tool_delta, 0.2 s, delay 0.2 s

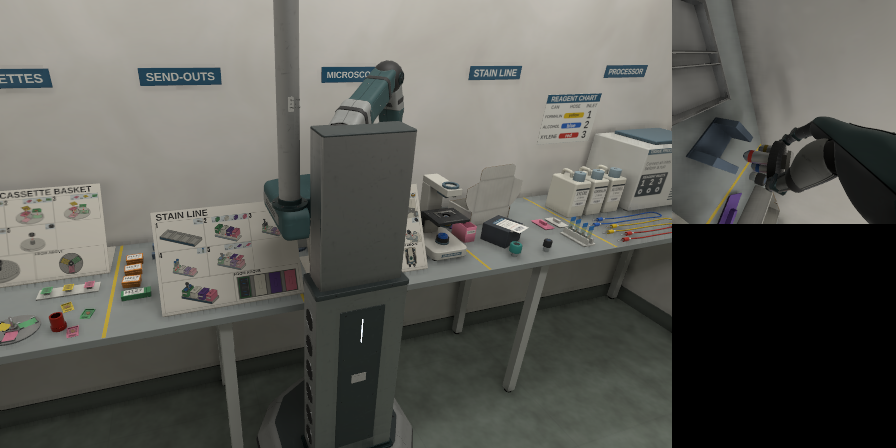R 316 665 1651, 71 67 20, -27 0 96, 68, tips 14 28 127, 27 92 128, 4 130 119. Base. Camera 796, 1 43 90, 100 -3 0

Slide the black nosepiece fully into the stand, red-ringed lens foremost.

R438485477503500506485t502516497i498487501m500500500
